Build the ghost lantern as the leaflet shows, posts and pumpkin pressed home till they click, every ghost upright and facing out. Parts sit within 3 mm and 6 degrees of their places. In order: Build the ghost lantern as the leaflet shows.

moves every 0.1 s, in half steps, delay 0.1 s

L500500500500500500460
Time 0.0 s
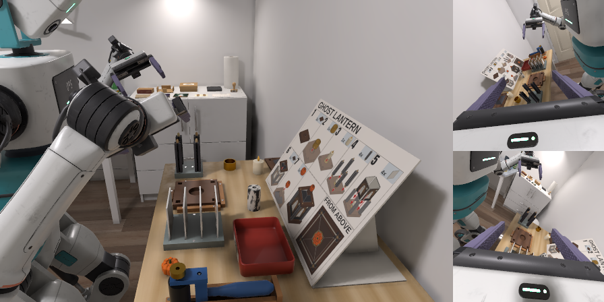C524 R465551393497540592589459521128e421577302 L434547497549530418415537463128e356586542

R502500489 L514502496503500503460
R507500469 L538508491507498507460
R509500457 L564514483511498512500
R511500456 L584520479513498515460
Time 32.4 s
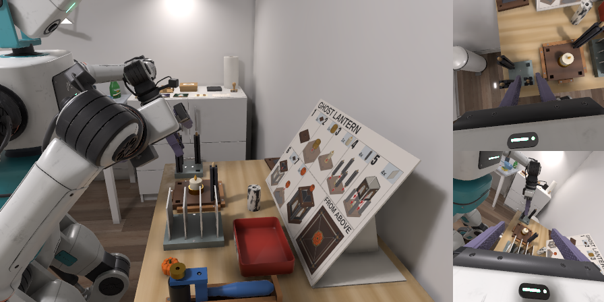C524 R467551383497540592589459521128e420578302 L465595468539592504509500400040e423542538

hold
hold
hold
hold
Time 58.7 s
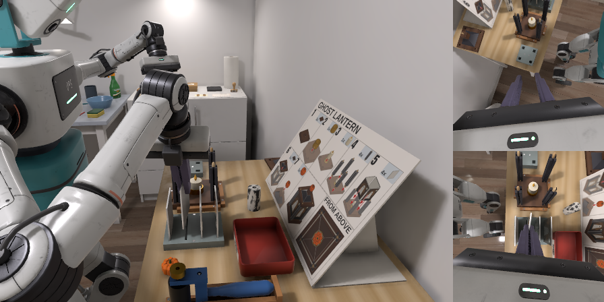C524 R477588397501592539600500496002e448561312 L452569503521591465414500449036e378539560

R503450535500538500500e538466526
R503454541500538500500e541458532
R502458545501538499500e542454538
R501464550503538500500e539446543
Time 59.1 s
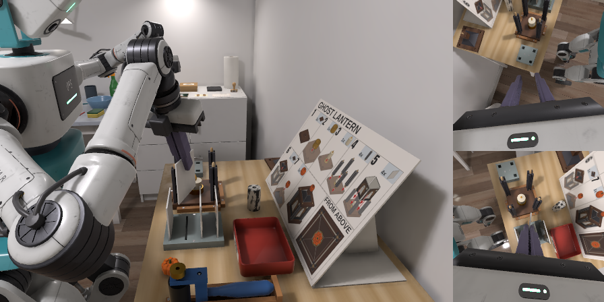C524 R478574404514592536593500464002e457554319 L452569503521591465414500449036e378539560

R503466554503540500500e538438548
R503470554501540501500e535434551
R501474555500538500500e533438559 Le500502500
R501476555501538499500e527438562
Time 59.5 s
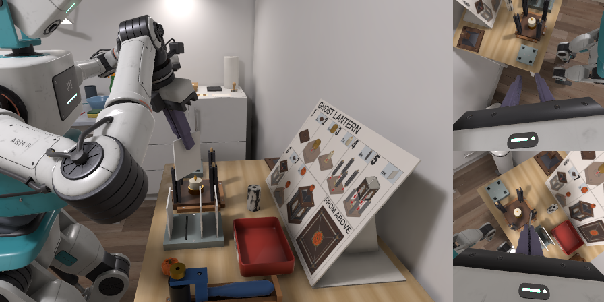C524 R479567415524592530578500438002e466541329 L452569503521591465414500449036e378539560

R500478557501538499500e519426560
R500480557501538501500e515432567
R500484557501538501500e509438573
R500488557501538499500e504442576
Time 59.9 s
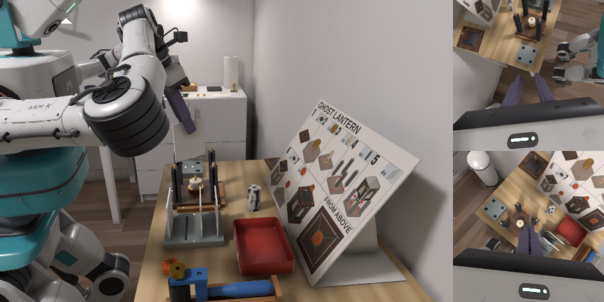C524 R479562428532592522557500418002e470526344 L452569503521591465414500449036e378539560

R499490558501538499500e495438577
R500494559503538500500e491446578
R500500557503538500500
R498508550500534500500
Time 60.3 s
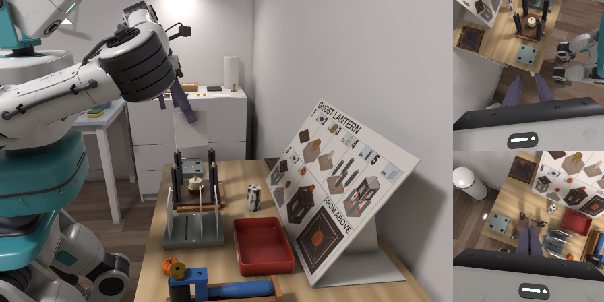C524 R479560441537592511530500405002e470513361 L452569503521591465414500449036e378539560

R499514534500526500500e493488556
R499516518501518499500e493488529
R500510506
hold
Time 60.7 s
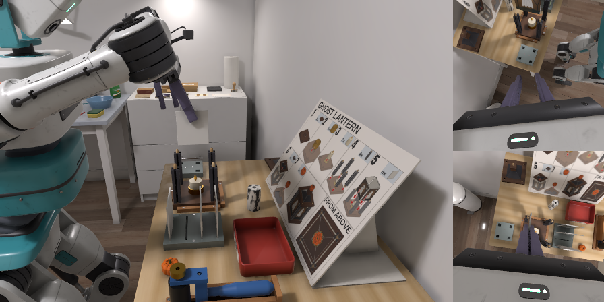C524 R479563449539592503509500400002e469510374 L452569503521591465414500449036e378539560

R500500500500500500500
hold
hold
hold
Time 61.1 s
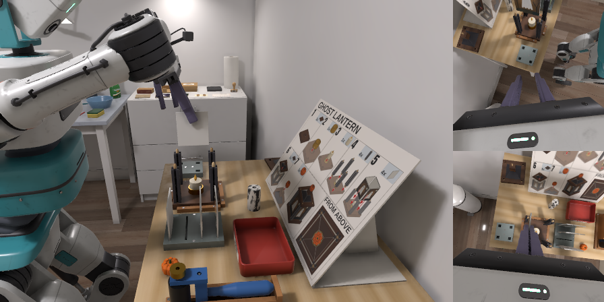C524 R479563449539592503508500400002e468510374 L452569503521591465414500449036e378539560

R501506501
R502512504
R502522504
R501530501
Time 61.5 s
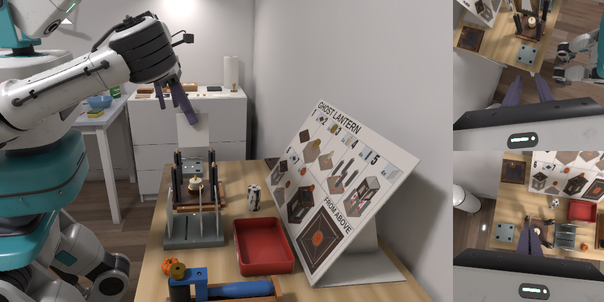C524 R479565449539592503508500400002e469510374 L452569503521591465414500449036e378539560

R500540500
R500548500
R500562500
R500576500
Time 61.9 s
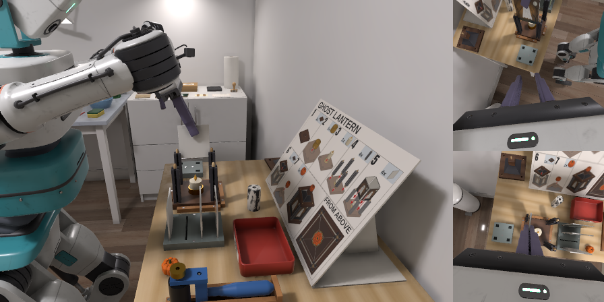C524 R479575449539592503508500400002e470514374 L452569503521591465414500449036e378539560

R500580500
R500572500
R500554500
R500534500
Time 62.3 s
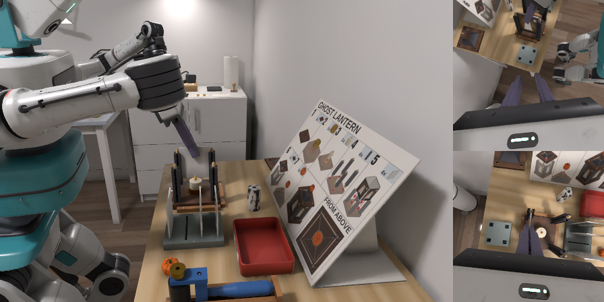C524 R479591449539592503508500400002e472523375 L452569503521591465414500449036e378539560

R500516500
hold
hold
R500502500500500500516
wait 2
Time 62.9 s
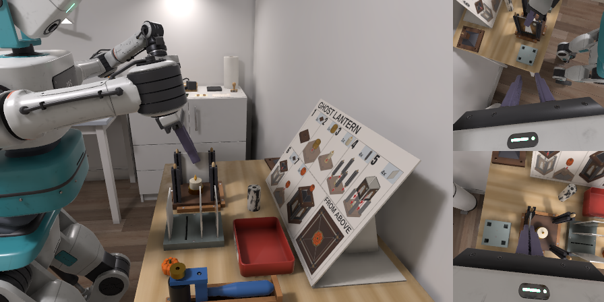C524 R479594449539592503509500400002e473525375 L452569503521591465414500449036e378539560

hold
R500500500
hold
R500484500
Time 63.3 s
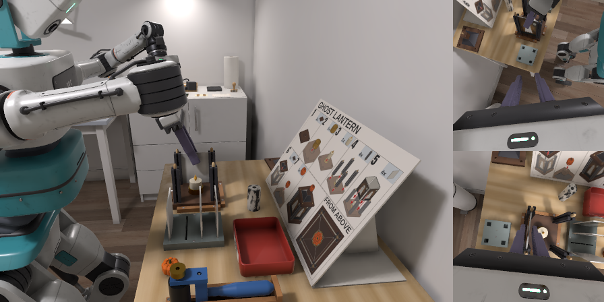C524 R479595449539592503509500400018e473525375 L452569503521591465414500449036e378539560

R500460500
R501446496500506503504
R502450486500518506500
R507460474500528508500
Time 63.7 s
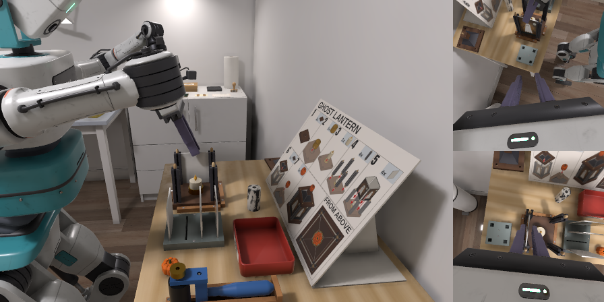C524 R479586449538592502505500400018e472522375 L452569503521591465414500449036e378539560

R511474461500534508500
R512482454500538508500
R513488453500538508500
R513492453502536510500
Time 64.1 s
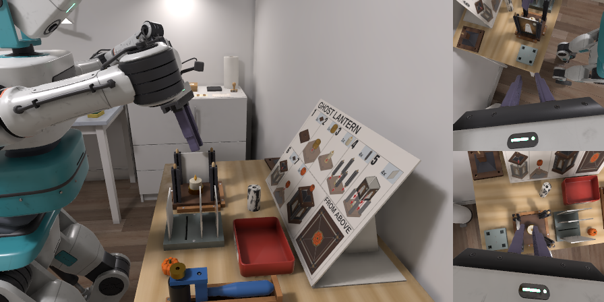C524 R481580440531595494479500402022e472519371 L452569503521591465414500449036e378539560

R513494453502536510500
R515496451503538508500e500498465
R515498451503538508500e494480459
R513500453503536508500e492480461
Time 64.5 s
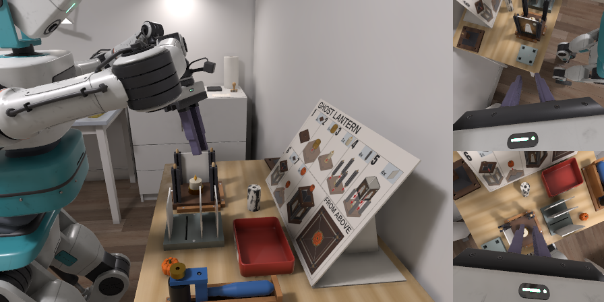C524 R485579429522597488452500412022e472519363 L452569503521591465414500449036e378539560

R512500454506536508500e494492459
R512502454506536508500
R513502453505536507500
R515504454506536505500
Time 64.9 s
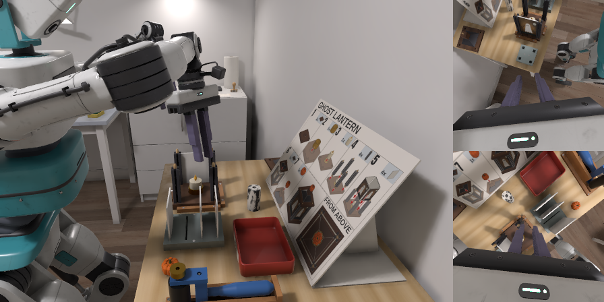C524 R487579419512598488430500429022e471517354 L452569503521591465414500449036e378539560

R513506455507536507500
R513506455507538507500
R515506454507538504500
R515510457507536504500
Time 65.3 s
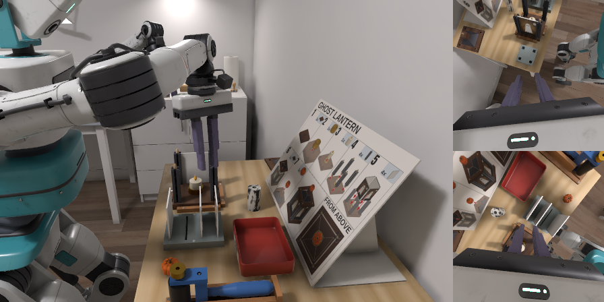C524 R491580409505599491412500452022e469519344 L452569503521591465414500449036e378539560

R514512458507536504500
R515514460509536502500
R512518463509534502500
R510520471507528501500
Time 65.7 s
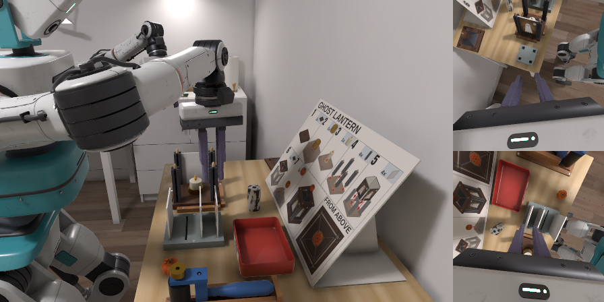C524 R494583400501600497402500478022e466523334 L452569503521591465414500449036e378539560

R506518484504520501500
R503512494503512500500
R501504499
R500500500500500500500
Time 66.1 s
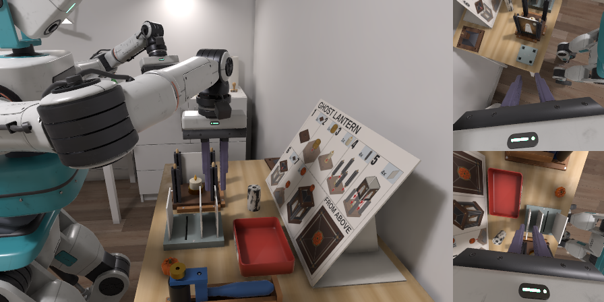C524 R495587397500600500400500492022e464525328 L452569503521591465414500449036e378539560

hold
hold
hold
R501526501
R500552503
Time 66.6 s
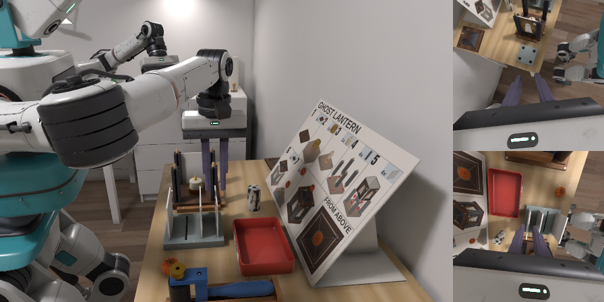C524 R495587397500600500400500491022e464525328 L452569503521591465414500449036e378539560

R500556500
R500542500
R500524500
hold
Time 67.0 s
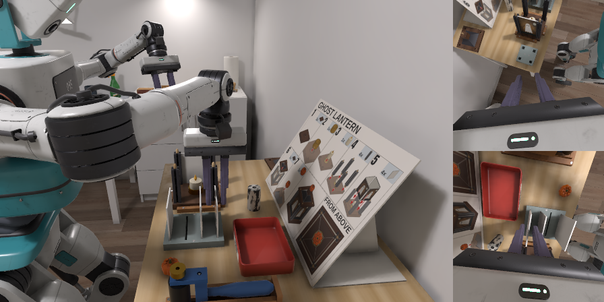C524 R495597397500600500400500491022e465530328 L452569503521591465414500449036e378539560

hold
R500498500500498500478
hold
hold
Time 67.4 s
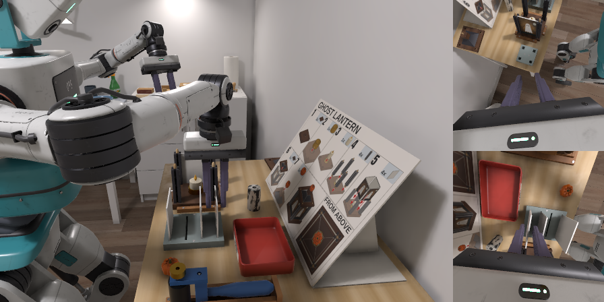C524 R495598397500600500400500490022e465530328 L452569503521591465414500449036e378539560

hold
hold
hold
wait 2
R501480501500498500500
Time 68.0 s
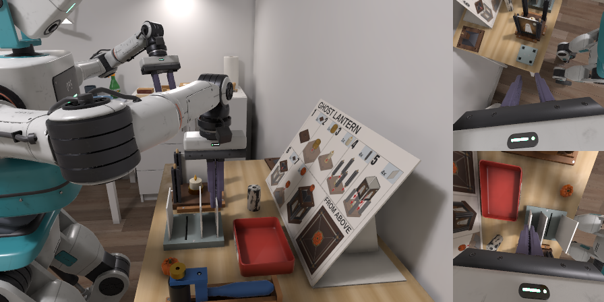C524 R495598397500600500400500490002e465530328 L452569503521591465414500449036e378539560

R503464503500492500500
R507464507500478500500
R512474511499466499500
R512478511499462499500e505482515
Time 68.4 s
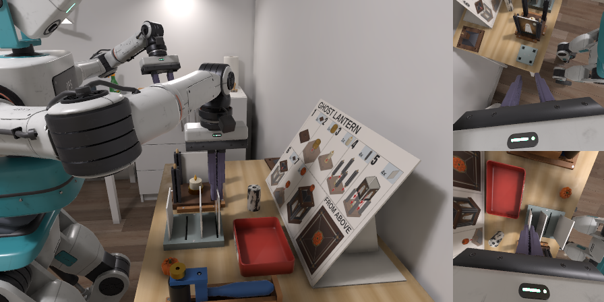C524 R496592398500600500402500482002e465528329 L452569503521591465414500449036e378539560

R511478512500462500500e505484515
R509478514500464500500
R509478514500464500500
R506478514501462499500
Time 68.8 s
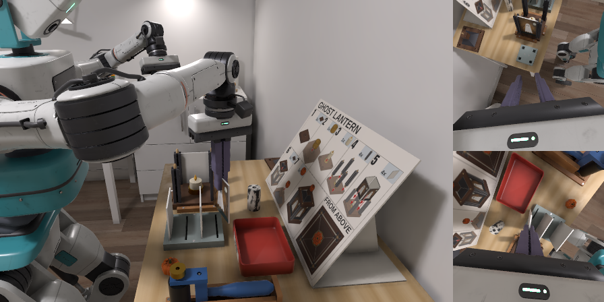C524 R498588400500600500411499455002e466525333 L452569503521591465414500449036e378539560

R505478515501462499500
R505478515500462500500
R505478515500462500500
R504478517500464500500
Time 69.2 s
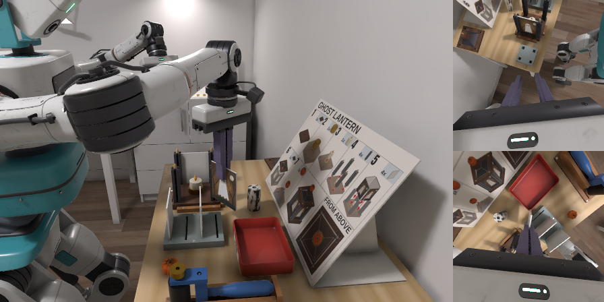C524 R499583404500600500428500431002e467524336 L452569503521591465414500449036e378539560

R502478515500464500500
R502478515500462500500
R502478515500462500500
R501478517500462500500
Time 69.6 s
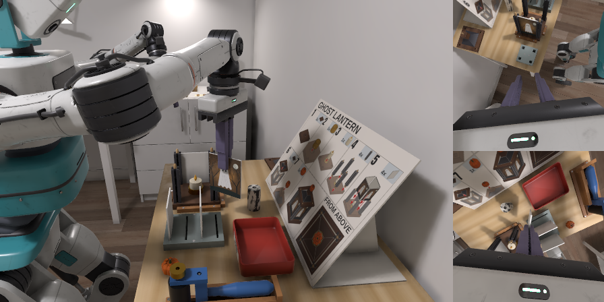C524 R500578407500600500450500413002e469522340 L452569503521591465414500449036e378539560

R501480517500462500500
R501480517500464500500
R501480517500464500500
R499480518501462499500
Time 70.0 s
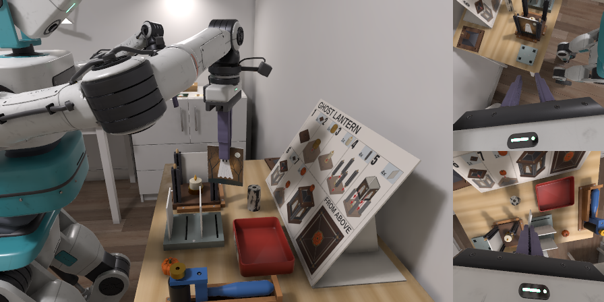C524 R500573411500600500477500403002e470521344 L452569503521591465414500449036e378539560

R499480518501462499500
R498480517500462500500
R497480519500464500500
R498480520500464500500e500480521
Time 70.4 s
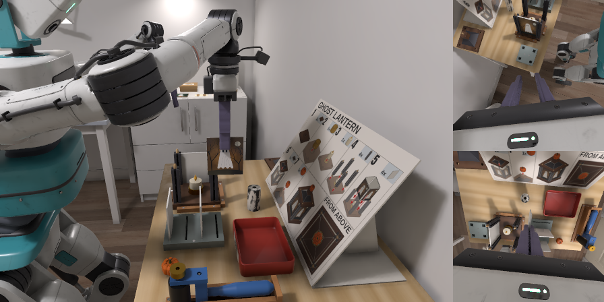C524 R500569415500600500507500400002e470519348 L452569503521591465414500449036e378539560

R498480520500462500500e495470520
R498480520500462500500e495476517
R497482519500462500500
R495482520500462500500
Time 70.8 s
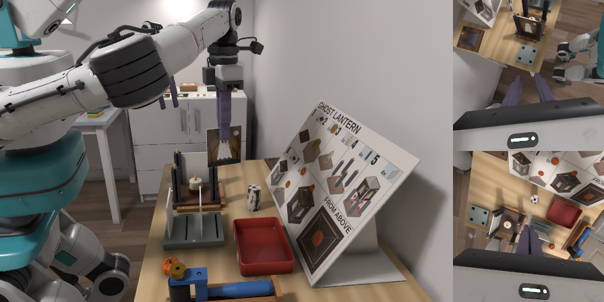C524 R500564419500600500535500406002e470515353 L452569503521591465414500449036e378539560

R495482520501464499500
R495484520500464500500e494478519
R494486522500462500500e493474520
R494484524500462500500
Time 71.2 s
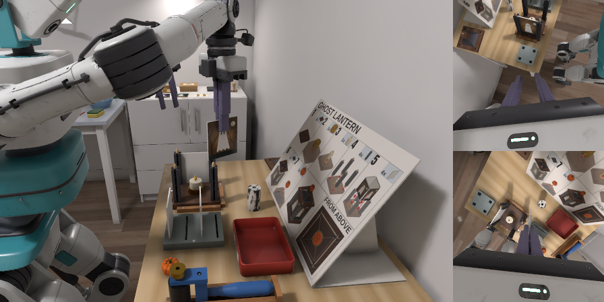C524 R499561423500600500560500420002e469512357 L452569503521591465414500449036e378539560

R493486523500462500500
R493488523500462500500
R491492522500464500500
R490496523500464500500
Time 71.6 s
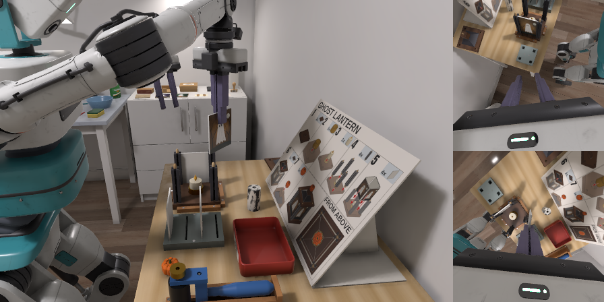C524 R497557429500600500581500441002e469510362 L452569503521591465414500449036e378539560

R488498525501462499500e498490517
R488504525500462500500e494484516
R487510520500462500500
R488514519500464500500
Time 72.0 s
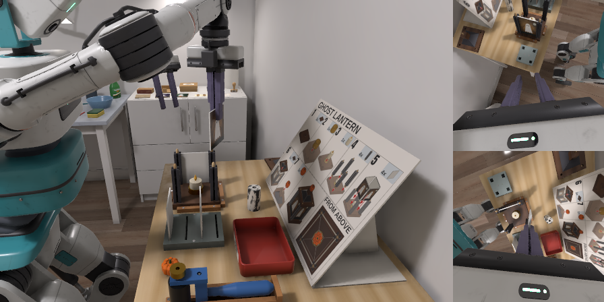C524 R495557434500600500594500467002e468508366 L452569503521591465414500449036e378539560

R489518515500464500500
R491520510501464501500
R490520508501466501500
R493516505500476500500
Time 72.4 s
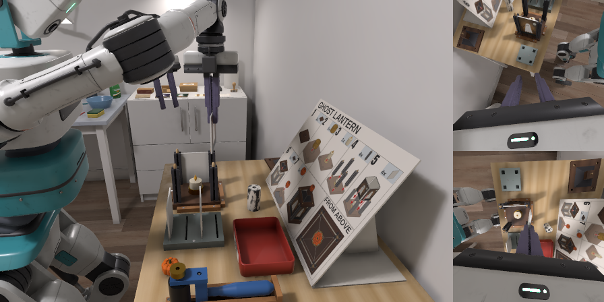C524 R492561437500600500600500495002e469510368 L452569503521591465414500449036e378539560

R497510503500484500500
R499506501500492500500
R500502500
hold
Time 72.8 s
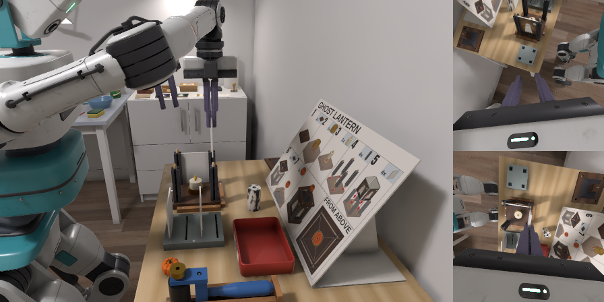C524 R491564438500600500600500509002e470512368 L452569503521591465414500449036e378539560

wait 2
R500506500
R501512499500498500500
R501522499
R500530500
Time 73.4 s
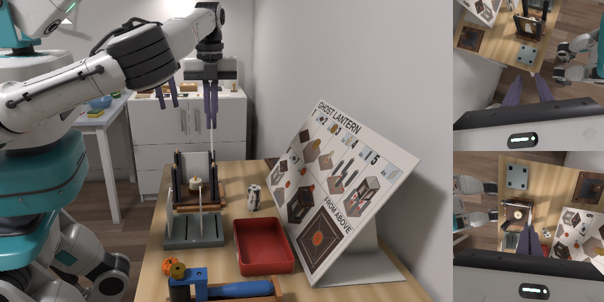C524 R491565438500600500600500509002e470512367 L452569503521591465414500449036e378539560

R500538500
R500546500
R500564500
R500576500
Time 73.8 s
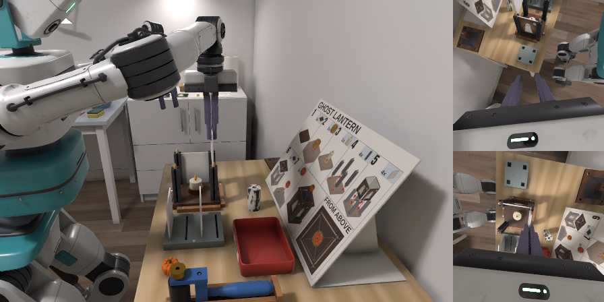C524 R491573438500600500600500509002e471516366 L452569503521591465414500449036e378539560

R500580500
R500572500
R500554500
R500534500
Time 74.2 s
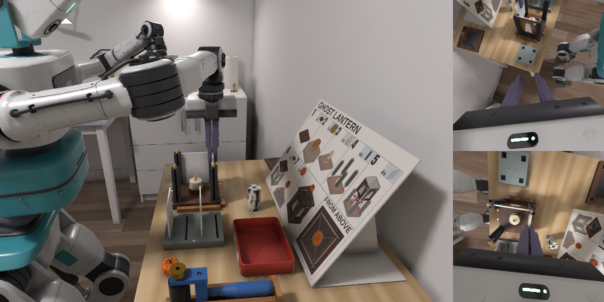C524 R491590438500600500600500509002e473524365 L452569503521591465414500449036e378539560

R500516500
hold
hold
R500502500500500500516
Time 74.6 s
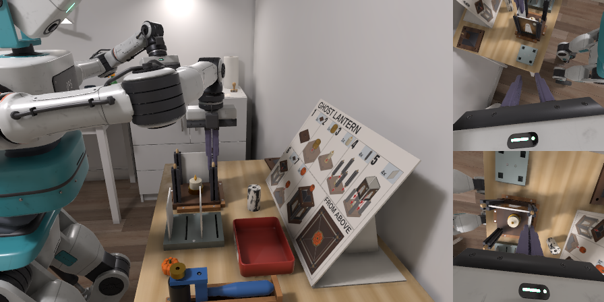C524 R491595438500600500600500509002e474527365 L452569503521591465414500449036e378539560

hold
hold
hold
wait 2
R500484500
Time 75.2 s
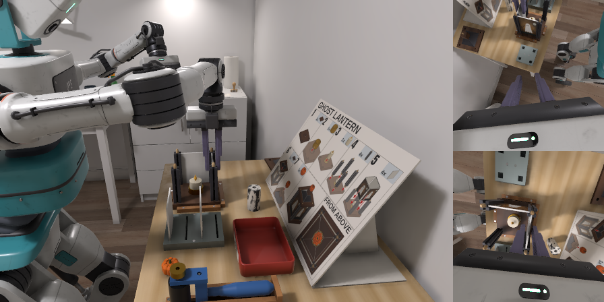C524 R491595438500600500600500509018e474527365 L452569503521591465414500449036e378539560

R500460500
R499440489506500500504e495470482
R496432469513500501500e490468440
R493442442520500502500
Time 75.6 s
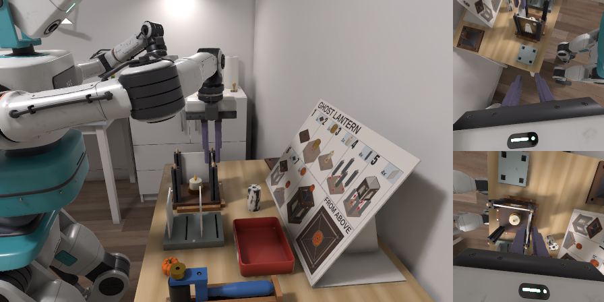C524 R491587437500600501600500509018e473523363 L452569503521591465414500449036e378539560

R487464418524500503500
R487486404524500503500
R485504400523500505500
R487516402523500505500
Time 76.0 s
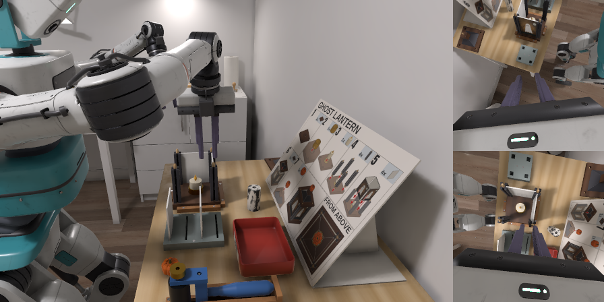C524 R489579421500598519600499509022e468523337 L452569503521591464414500449036e378539560

R488524406523500505500
R489530423519500503500
R492532449514500502500
R496524475509500502500
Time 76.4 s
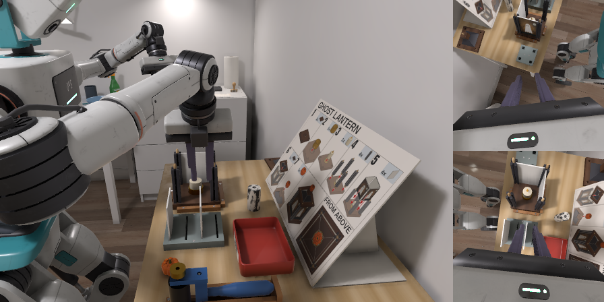C524 R486583401497594535600499509022e453533312 L452569503521591465414500449036e378539560

R498510490
R500502497
hold
hold
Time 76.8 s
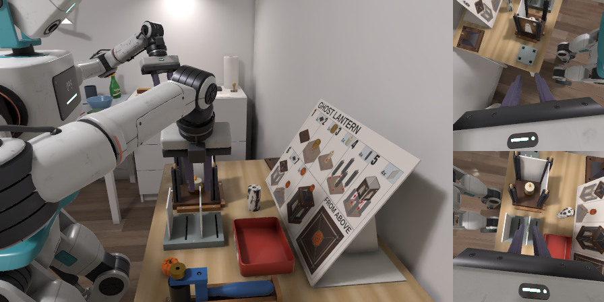C524 R486586397497592539600500509022e449535307 L452569503521591465414500449036e378539560

hold
R501526501
R501552501
R500556500
R500542500
